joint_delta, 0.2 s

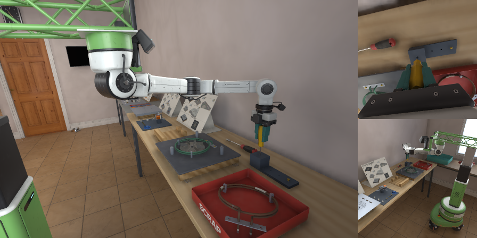R joints -24 80 85 67 -79 -91 137, 904 -130 147, 0 0 -100, 0 -100 0, 27. Torso joints 455. Base. Camera 281 -658 479, 37 88 -29, 91 -40 -5

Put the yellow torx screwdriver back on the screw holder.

R501495504498504506501517
